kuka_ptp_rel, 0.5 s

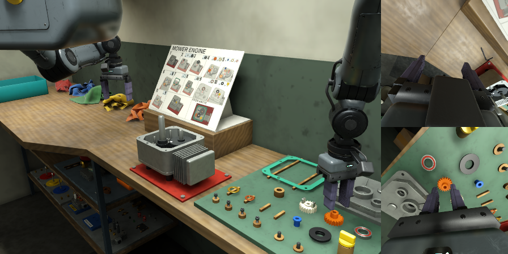R joints 72 87 -126 94 -36 -4 60, 244 -575 69, 0 0 -100, -58 81 0, 30. L joints 40 -7 25 59 -77 -111 60, 590 229 193, 0 0 -100, 0 -100 0, 94. Torso joints 656. Base. Camera -512 -499 521, 88 34 -34, 34 -94 -4

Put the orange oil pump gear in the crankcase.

R: PTP_REL {A1 -3.66, A2 -3.93, A3 -1.23, A4 -3.29, A5 5.01, A6 0.69, A7 -13.00}
